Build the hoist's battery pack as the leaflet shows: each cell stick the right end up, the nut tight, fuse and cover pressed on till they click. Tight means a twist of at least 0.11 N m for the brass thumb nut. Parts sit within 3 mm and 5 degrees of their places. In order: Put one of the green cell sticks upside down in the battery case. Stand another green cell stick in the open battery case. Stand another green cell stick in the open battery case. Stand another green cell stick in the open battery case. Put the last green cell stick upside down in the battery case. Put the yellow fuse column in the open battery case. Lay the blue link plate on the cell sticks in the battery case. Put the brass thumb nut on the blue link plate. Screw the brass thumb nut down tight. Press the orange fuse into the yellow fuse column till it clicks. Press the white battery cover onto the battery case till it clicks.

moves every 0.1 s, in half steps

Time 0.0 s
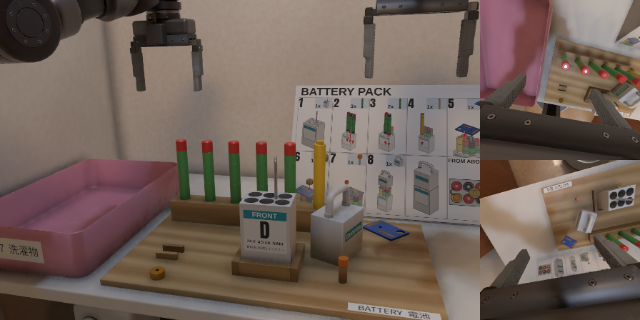C516 R560515404500600500404500526110e584423353 L464524463500600500596500474110e422493402

hold
B500500506
B500500521
R496500502 L498500501 B500500540
L493500503 B500500554
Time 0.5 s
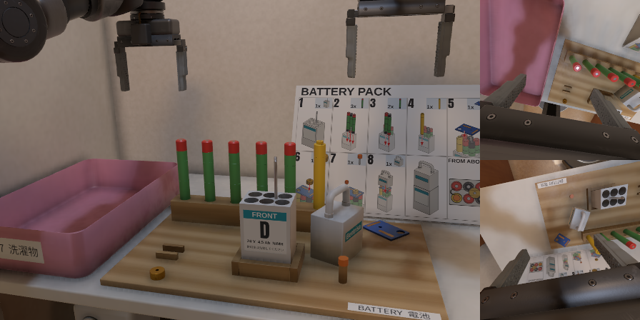C516 R553516413500600500402499519110e581423361 L453523464500600500598500481110e417493401

R492498506 B500500558
L492502502 B500500550
B500500534
L506498495
R512500492 L513496494
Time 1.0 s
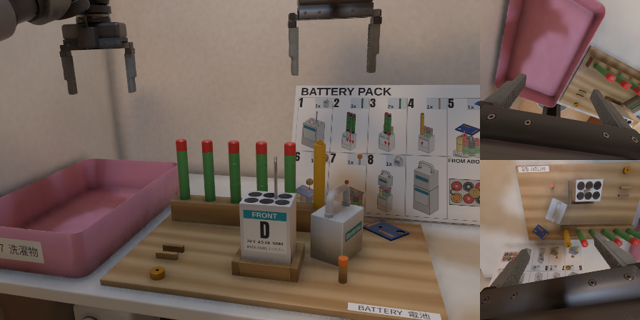C516 R537515427500600500400500507110e571423382 L431524465500600500600500493110e403493397

hold
hold
R495500503
hold
hold
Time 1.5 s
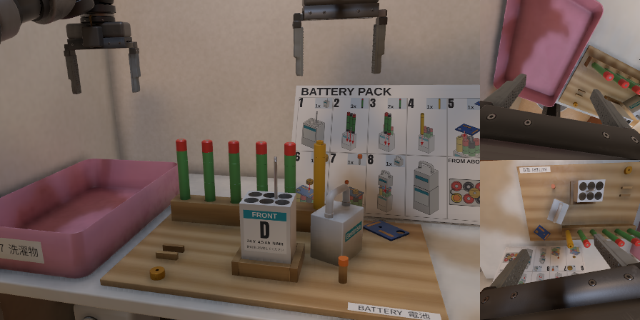C516 R538515426500600500400500507110e572423381 L432524465500600500600500493110e403493397

hold
hold
R498506505500486500460 L506500499506500504460
R490512511500470500460 L511502499511500506460
R483520519500452500460 L521502501521500508460
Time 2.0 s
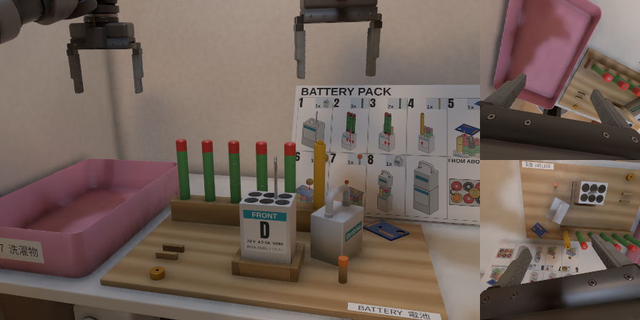C516 R537517428500600500400500494095e571423383 L434524465497600505600503493110e403494396

R482524522500440500460 L533498500529500511500
R481528526500432500460 L550496494536502510500
R481528526500428500467e471502527 L563494488538506506460
R481530526500428500500e469502528 L573490481538510500468
R480528527502428499500e467506529 L580488473538514496500
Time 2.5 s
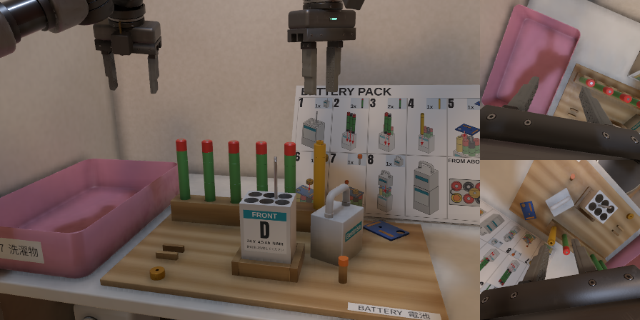C516 R532524435500600500422500437040e563425390 L449522462493593537599511491063e401500392

R480528527502426499500e468506526 L589484465536516492500
R480528527500428500500e470520525 L592486457534518488500
R480528527500428500500e473526523 L596484446531522486500
R480530527500426500500 L596482437527526483500
R481530526503428501500 L593484430522528481500
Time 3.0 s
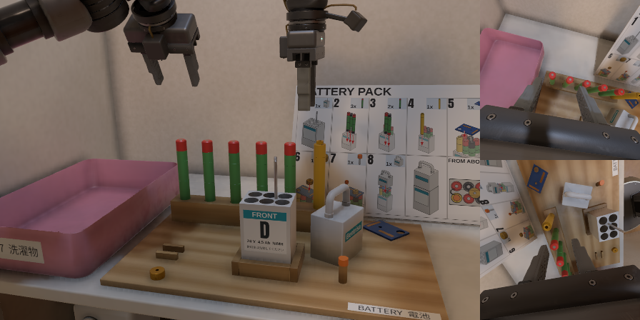C516 R527532442500600500476500403040e555430396 L473518449512579561597504475060e399504389

R480530527500426500500e468526522 L591484422521528479500
R480528527500428500500 L586486415517530479500
R480530527500428500500 L582486411515532480500
R482538524503434501500e470532516 L577486404510534480500
R484552518502446499500 L570490399509534481500
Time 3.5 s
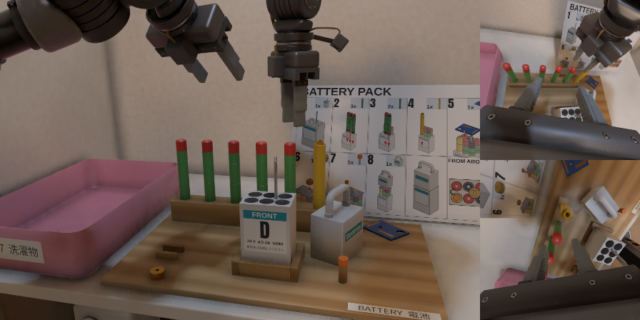C516 R523541448500600500535500406040e547436402 L493515426542565563586492450060e398506387

R492562511502468499500 L561492394507536481500
R495566504500486500500 L553494391505538482500
R501560502 L543494389503538483500
R498550501 L537496386501538484500
R500530500 L528498385500538487500
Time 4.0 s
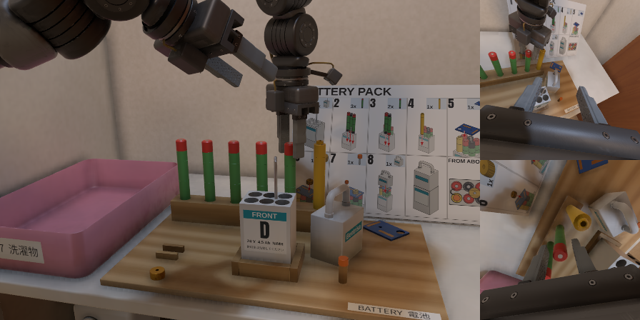C516 R522556449500600499545499411040e541447404 L505513397570555546563483424060e395511381

L520500387499538487500
L508500399498536490500e491546434
L500502411497532493500
L496502435497524495500
L497502455498518496500
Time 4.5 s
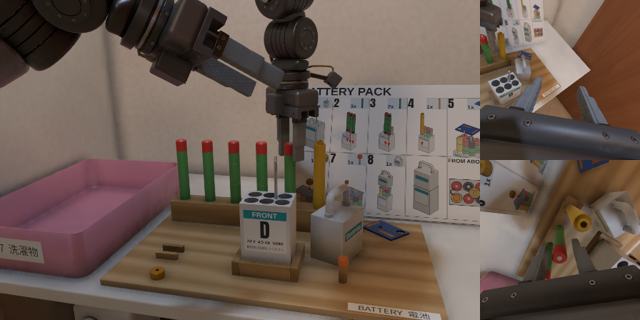C516 R522556449500600500544500410040e541449404 L506513375583550525540478411060e393521366

L499502478
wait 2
L500500500
hold
R500500500500500500460
hold
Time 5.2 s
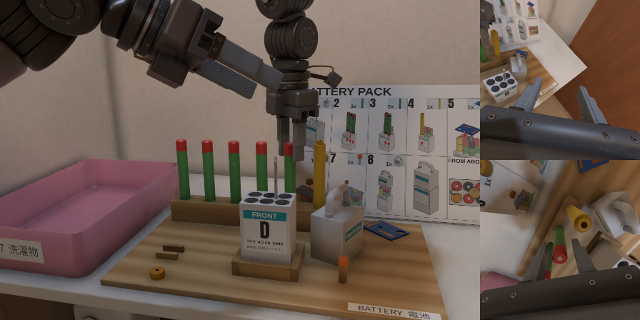C516 R522556449500600500544500410039e541449404 L506514374584550522538478410060e393522365

hold
hold
hold
hold
R499484498500498500500
R499458498499494503500
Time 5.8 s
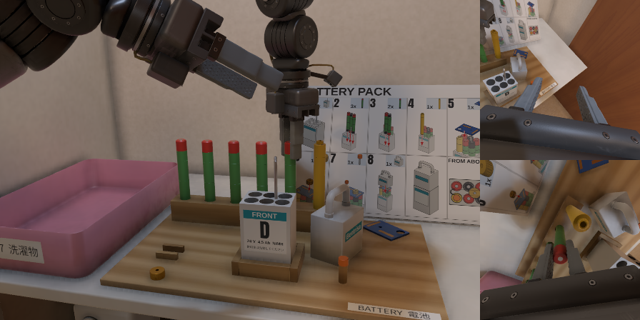C516 R522554449500600500545500411022e541448404 L506514374584550522538478410060e393522365

R498424501499492503500e525456493
R499398498497490504500
R498382496497486504500
R498378496495486504500
R508388483494482507500 L497500499
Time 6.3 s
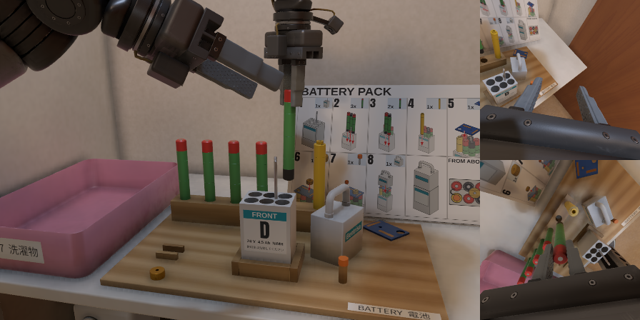C516 R522528449496600497555499416022e547433401 L506514374584550522538478410060e393522365

R522400463493474510500
R537414438495466513500
R549428420494460516500e578444435
R556442407493458519500e577452429
R552448403491456519500e572464427
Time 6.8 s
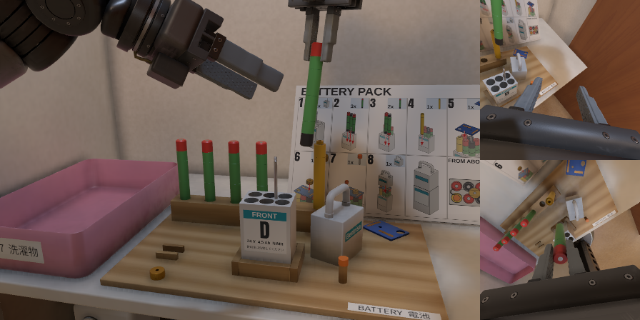C516 R532509431486598490578505438022e563418388 L506514374584550522538478410060e393522365

R541458399492450521500e571478425
R524474391495444527500e566492425
R506494387497440532500e563506426
R488512384499438536500
R477522385499438536500e549542444 L510504502
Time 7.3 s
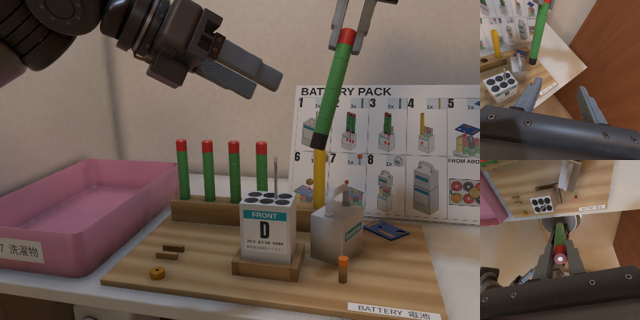C516 R535506403470592476595526482022e580417369 L506514374584550522538478410060e393522365

R472526387501438535500 L526514508
R463520398501444535500 L539524513
R450506417501454530500 L545528512e522486518
R445494440499466522500 L543526511e522478532
R448486465501478515500 L536522510e520478533
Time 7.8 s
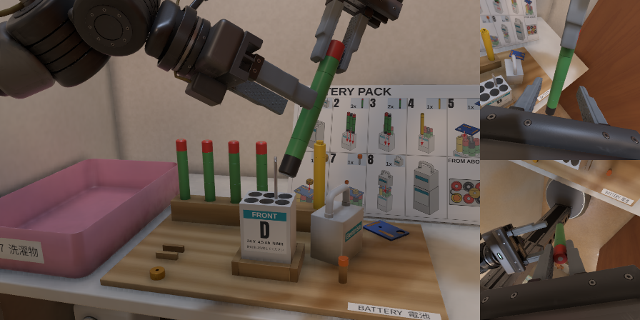C516 R524509383461585464585548520022e586424361 L517520376583550522538478410060e397519369

R461486483 L523516507e513486518
R478492495
L503500501
hold
hold
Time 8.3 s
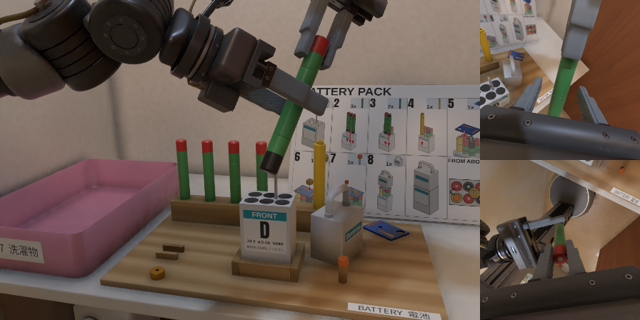C516 R520508381460584463584550522022e585424363 L519521377584550522538478410060e399517371

L497500499500500500460
R500498500498498501500 L497500499500500500460
L497500499500500500460
L500500500500500500460
L500500500500500500466
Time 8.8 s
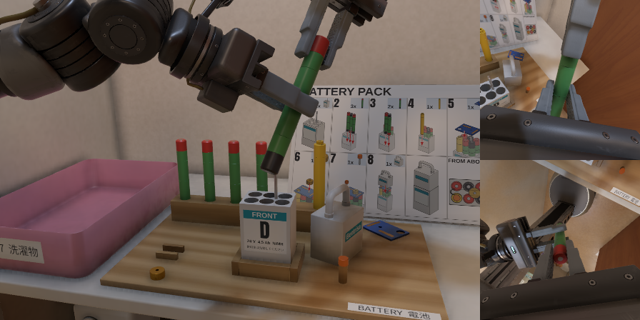C516 R521508382460584462584550522022e585424363 L519521377584550522537478410022e399517371

hold
hold
hold
R497500499500500500521
hold
hold
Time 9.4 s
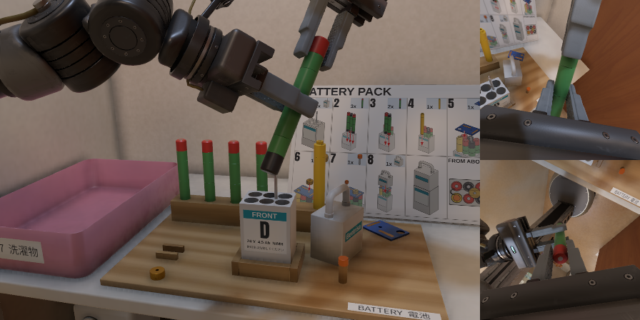C516 R520508382460584463584550522031e585424363 L519522377583550523538478410021e399517371

R500498500
hold
hold
L499496498512508503500
L499496498535522508500
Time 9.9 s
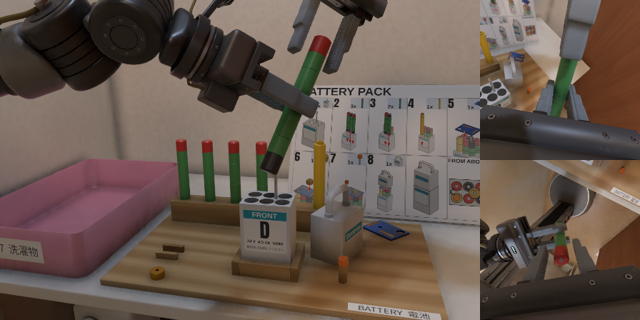C516 R521507382460584462584550522043e585424363 L519521377584550522534484408021e399517372

L498498501560536516500
L499500503579548523500
L500498500593556525500e508420598
L500498500599560527500
L499498498599560527500
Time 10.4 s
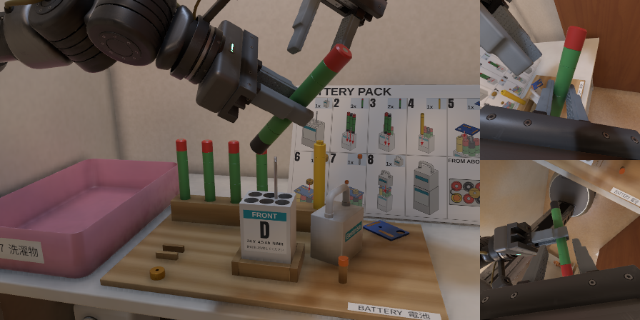C516 R521508382460584462584550522043e585424363 L519521377584550522488557418021e401501392

R501498497 L499498498599560528500e531394571
L497500499599560528500
L498498501599560527500
R499500498 L498500501601560528500e536414530
L500498500599560527500e521454512
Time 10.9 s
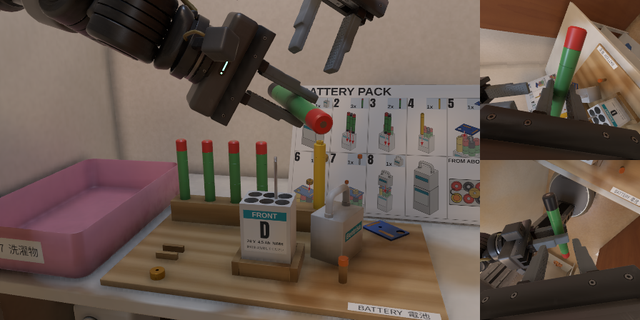C516 R521507381460584462584550522043e585424363 L519522377584550522447585507021e410475406

L499498498599560527500e506488504
R497500499 L497498499601560528500e498502501
L497498499598558525500e500500500
L500498500591554524500e500500500
L500500500568540519500e503496501
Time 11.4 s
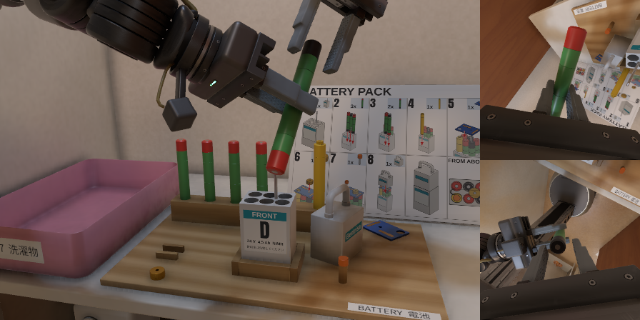C516 R521508381460584462584550522043e585424363 L519522377584550522459531586021e411473406

L500498500536522510500
hold
hold
hold
hold
hold
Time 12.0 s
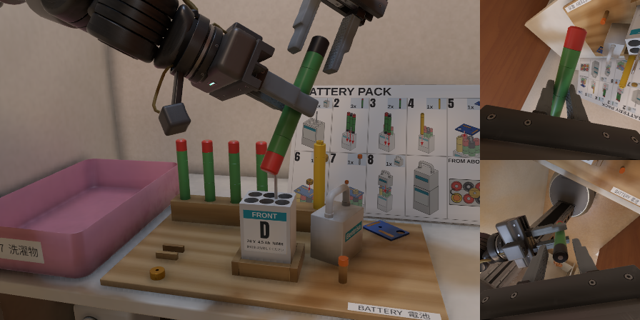C516 R521508381460584462584550522043e585424363 L519521377584550522463522590021e411472407

L499498498
hold
hold
L497498499
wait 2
R500500500500500500460
R500500500500500500460
R499500498500500500460
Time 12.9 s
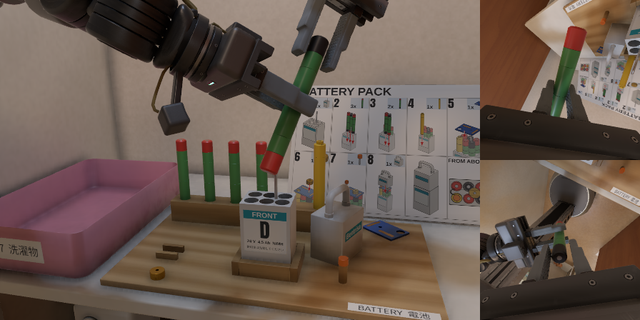C516 R521508381460584462584550522026e585424363 L519521377584550522463522590021e411472407

R499498498500500500467
hold
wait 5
L500498500500500500539
hold
hold
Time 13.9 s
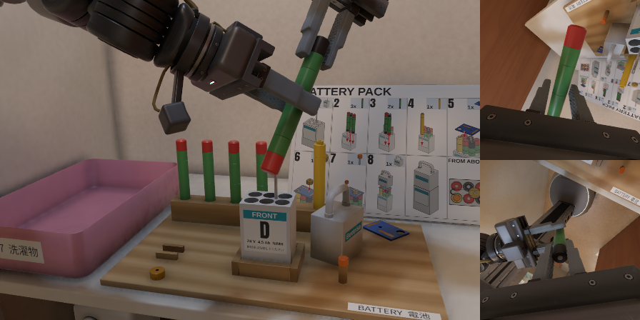C516 R521508381460584463584550522022e585424362 L519521377584550522463522590040e411472407

R498498501 L497500499
hold
hold
L489494496
L474484492
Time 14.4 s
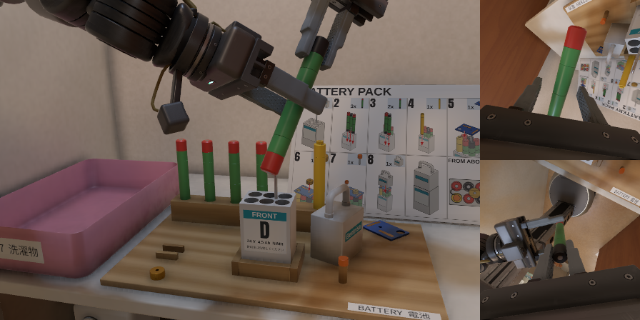C516 R521508381460584463584550522022e585424363 L518521377584550522463522590060e410471407

R502496508505500496500 L459476488
R507492523514498487500 L450470488
R500488547526496475500 L452470487
R485486567537496465500 L462476489
R470482587541494461500e434444575 L474486492
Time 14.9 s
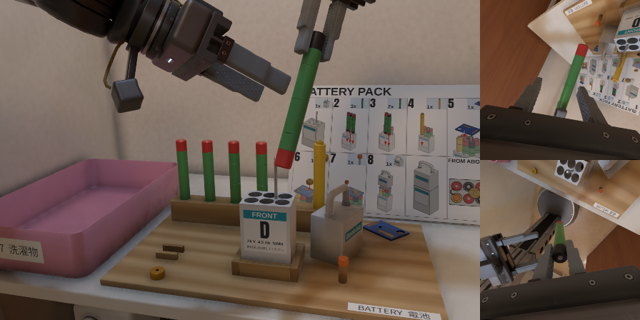C516 R521506390475594477590531531022e581419368 L508514374584550522463522590060e404469411

R461482596538494462500e414442589 L488494497
R455488598530496470500e406458588
R453502597521498479500e412482581
R462528575512498488500e431510565
R481558540e463536544
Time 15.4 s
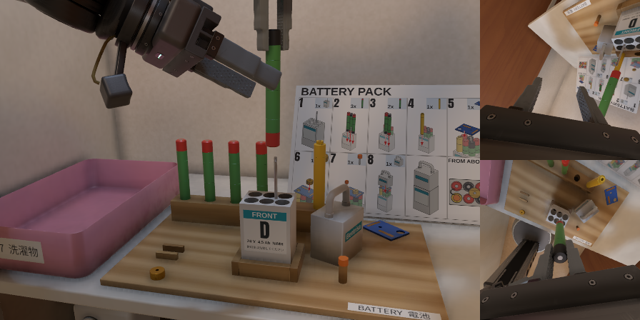C516 R510506413500600499592501538022e560411389 L506514374584550522463522590060e403469411

R498570510e487546524
R504562498e495538513
R503540496e497526508
R499518498
hold
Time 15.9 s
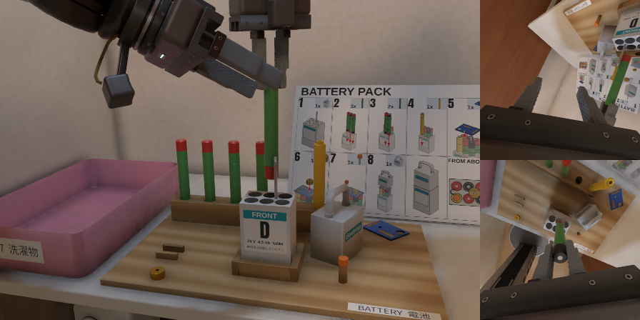C516 R510519415500600500592500538022e558420392 L506514374584550522463522590060e403469411

hold
hold
hold
hold
hold
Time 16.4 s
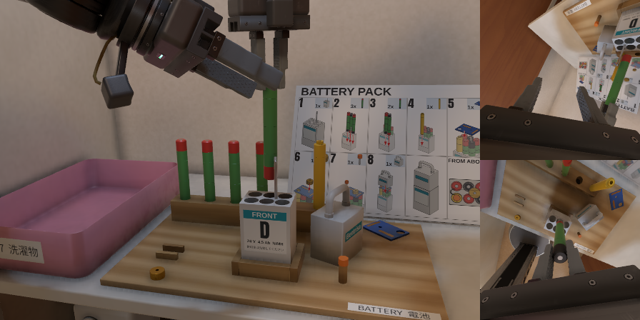C516 R510519415500600500592500538022e558420393 L506514374584550522463522590060e403469411

L500500500
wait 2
L499500498
hold
R499500498
R499516498
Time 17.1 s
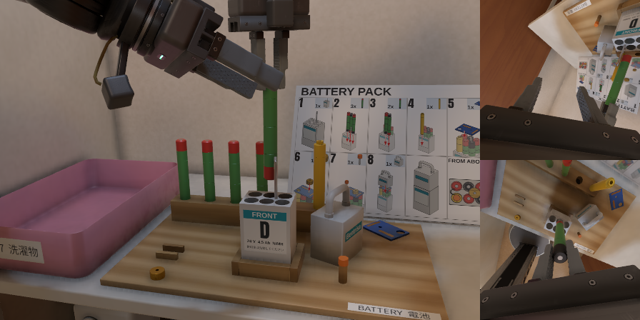C516 R510519415500600500592500538022e558420393 L506514374584550522463522590060e403469411

R497536499
R497542499 L500500500
R499540498
R500546500
R499556498
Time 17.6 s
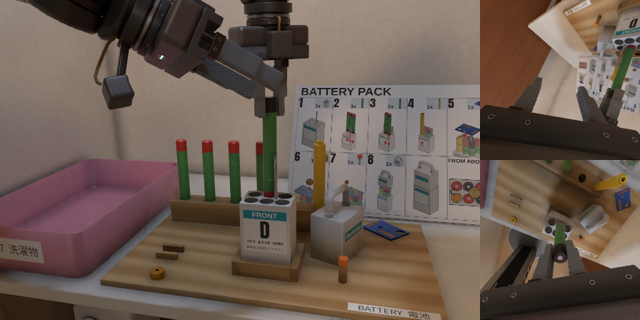C516 R510531415500600500592500538022e557427395 L506514374584550522463522590060e403469411

R499574498
R499586498502500499500
R499588498
R497578499e492572502
R499556498
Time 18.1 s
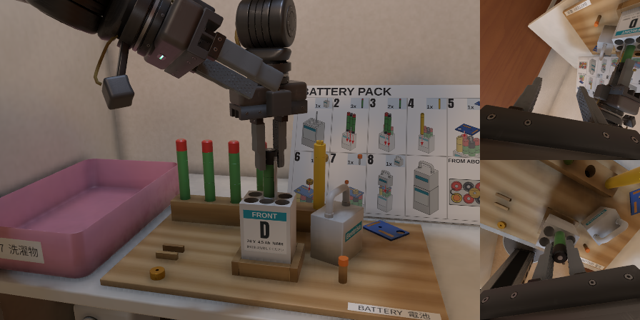C516 R509552414500600500592500538022e555444397 L506514374584550522463522590060e403469411

R499538498
R500516500
hold
hold
hold
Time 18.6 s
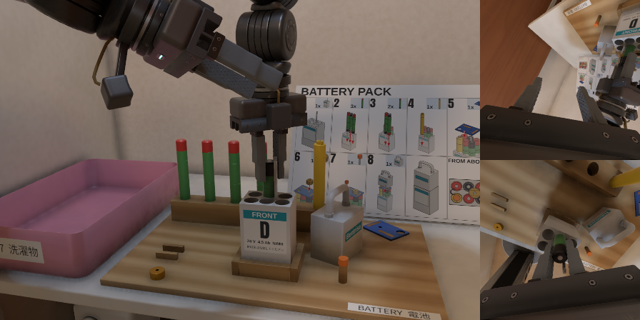C516 R509555414500600501592500538022e555448396 L506514373584550522463522590060e403469411

hold
R501504497500500500519
hold
hold
hold
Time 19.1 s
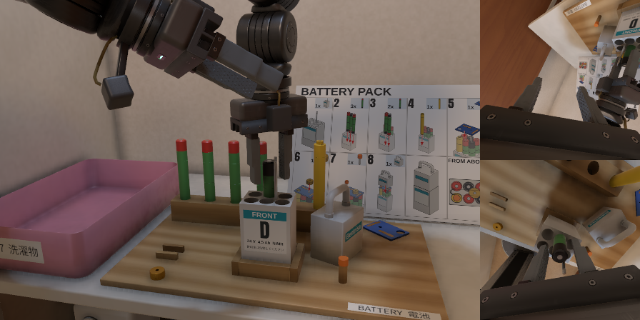C516 R510555414500600501592500538041e555448396 L506514373584550522463522590060e403469411

hold
hold
R500484500
R500460500
R496438511
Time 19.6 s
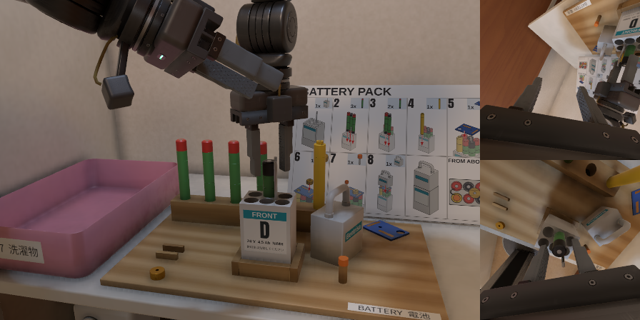C516 R510550414500600501592500538041e555446396 L506514374584550522463522590060e403469411

R488426530500496500500
R478438557500492500500
R469468581499488498500
R462492597498486501500
R461500605498484501500
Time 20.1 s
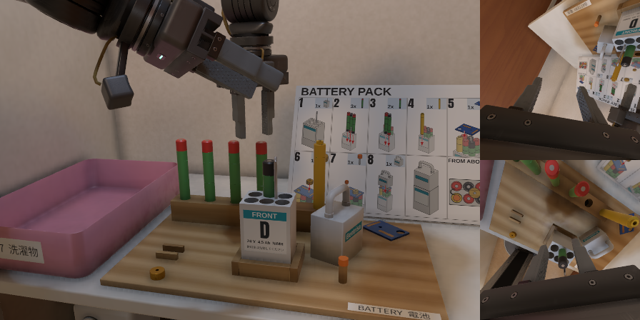C516 R503540432500600500589500546041e547438402 L506514373584550522463522590060e403469411

R463500606500484500500e414498538
R464500603502484499500
R464508594502486499500
R471526575500490500500
R481544553500494500500
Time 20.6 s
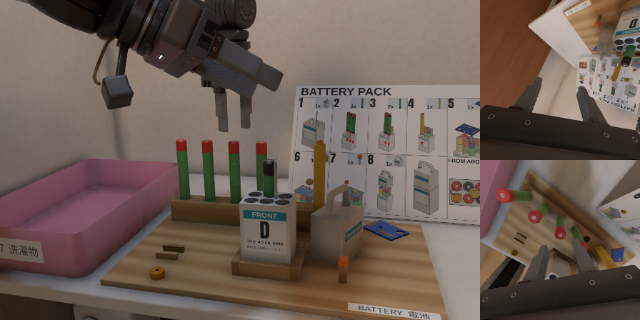C516 R495543456500600499583501556041e524441410 L506514373584550522463522590060e403469411

R492560526503496501500
R499562507
R504554498502500499500
R503536496
hold
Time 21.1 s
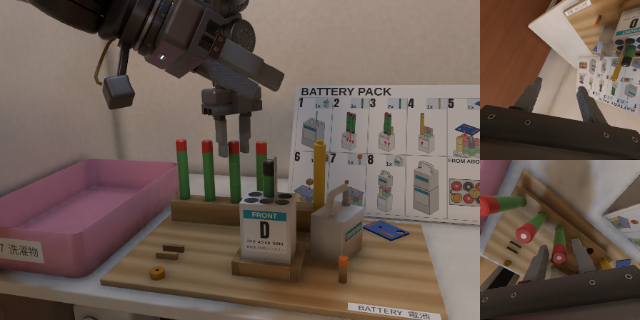C516 R494556457500600500582500557041e517452410 L506514373584550522463522590060e403469411

hold
R500500500
hold
R500500500500500500460
hold
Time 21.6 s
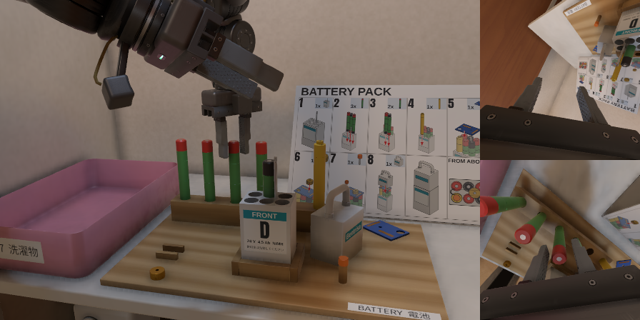C516 R494556457500600500582500557032e517452410 L506514373584550522463522590060e403469411

hold
hold
R500496500
R500476500
R502448499
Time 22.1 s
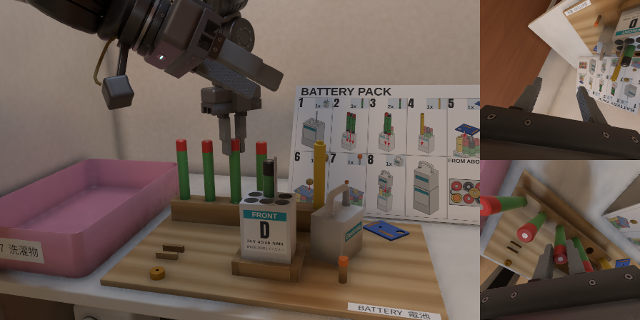C516 R494553458500600500582500557021e517451410 L506514374584550522463522590060e403469411

R500418500
R501400493500498500500
R504398476500494500500
R510406456500490500500
R516418435500488500500
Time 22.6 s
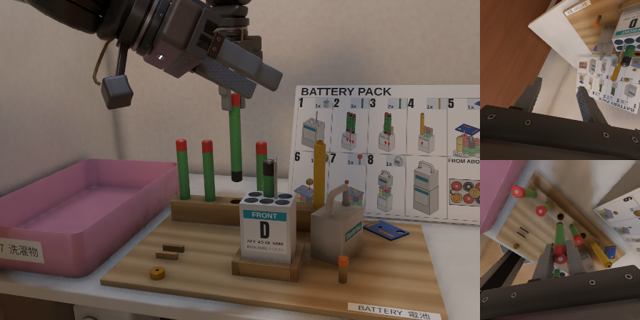C516 R496530452500600501579499561021e528434409 L506514374584550522463522590060e403469411

R519426423498486501500
R519430418498486501500e569440468
R519430418498486501500e561438465
R517436415498486501500
R518448412497486499500
